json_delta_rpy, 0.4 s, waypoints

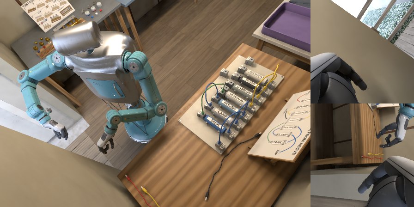R 470 -221 193, 53 0 -85, 0 100 0, 18, tips 15 24 124, 15 70 125, 7 43 74. L 482 99 173, 33 7 -94, -82 52 -25, 17, tips 15 -24 124, 16 -69 125, 6 -43 74. Base. Camera 622 616 1147, -42 -27 -87, -22 96 -20

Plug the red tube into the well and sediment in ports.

{"right": {"position": {"x": -0.9, "y": 2.1, "z": 0.5}, "rotation": {"roll": -0.2, "pitch": 0.0, "yaw": 0.0}, "thumb": {"thumb_x": 0.1, "thumb_y": -0.3, "thumb_z": 0.1}, "index": {"index_x": -0.1, "index_y": -0.1, "index_z": 0.0}, "middle": {"middle_x": -0.1, "middle_y": 0.5, "middle_z": -0.1}}, "left": {"position": {"x": -1.3, "y": 1.7, "z": 0.9}, "rotation": {"roll": -0.2, "pitch": -0.1, "yaw": 0.0}, "thumb": {"thumb_x": -0.1, "thumb_y": -0.1, "thumb_z": 0.0}, "index": {"index_x": 0.1, "index_y": -0.6, "index_z": -0.8}, "middle": {"middle_x": -0.1, "middle_y": -0.2, "middle_z": -0.6}}, "base": {"forward": 8.0, "left": -7.2, "turn_left": -2.0}}
